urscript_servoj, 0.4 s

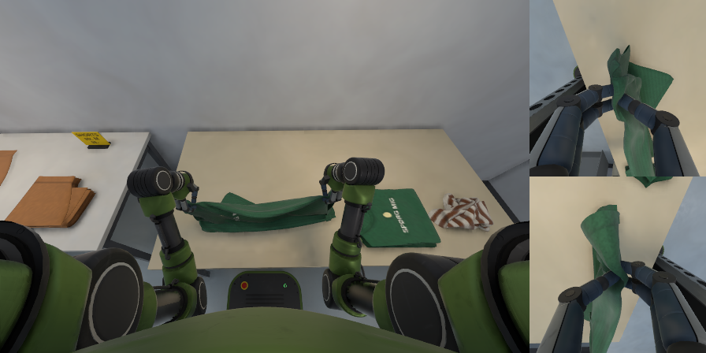R joints 7 -1 138 17 -106 164, 414 -232 1041, -11 0 -99, -94 -33 11, 0, tips 0 -5 141, 12 7 144, -12 7 144. L joints 14 -5 142 18 -107 161, 382 266 1042, -11 0 -99, 96 -27 -11, 0, tips 0 7 141, 12 -9 144, -12 -8 144. Torso joints 679. Base. Head 0 57. Camera 102 0 1671, 54 0 -84, 0 -100 0
servoj([0.1178, -0.0135, 2.4062, 0.2882, -1.8493, 2.8549]) # right
rq_move(255) # right
set_thumb([0.000, -0.005, 0.141]) # right
set_index([0.012, 0.007, 0.144]) # right
set_middle([-0.012, 0.007, 0.144]) # right
servoj([0.2478, -0.0810, 2.4852, 0.3196, -1.8713, 2.8111]) # left
rq_move(255) # left
set_thumb([0.000, 0.007, 0.141]) # left
set_index([0.012, -0.009, 0.144]) # left
set_middle([-0.012, -0.008, 0.144]) # left
set_torso([0.679])
set_base([0.000, 0.000, 0.0000])
set_head([0.0013, 1.0018])

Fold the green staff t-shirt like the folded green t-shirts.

servoj([0.1187, -0.0091, 2.4117, 0.2910, -1.8649, 2.8572]) # right
set_thumb([0.000, 0.015, 0.129]) # right
set_index([0.012, -0.010, 0.136]) # right
set_middle([-0.012, -0.011, 0.135]) # right
servoj([0.2499, -0.0767, 2.4898, 0.3245, -1.8884, 2.8101]) # left
set_thumb([0.000, -0.012, 0.130]) # left
set_index([0.012, 0.008, 0.136]) # left
set_middle([-0.012, 0.008, 0.136]) # left
set_head([-0.0012, 1.0033])
